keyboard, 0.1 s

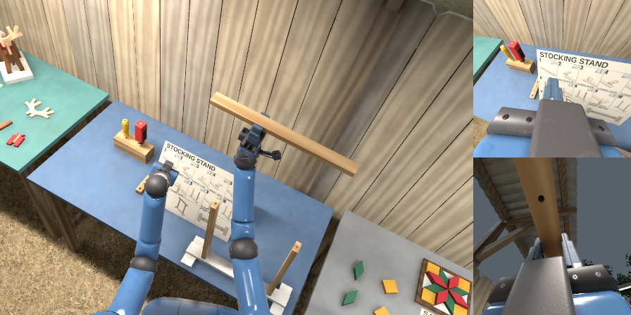R 189 791 778, 3 -98 -17, -45 14 -88, 37. L -82 1206 908, 10 57 82, 93 25 -28, 0. Base. Camera 1544, 12 77 63, 99 -15 0

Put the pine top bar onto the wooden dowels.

R> x10 B -29 0 0.0
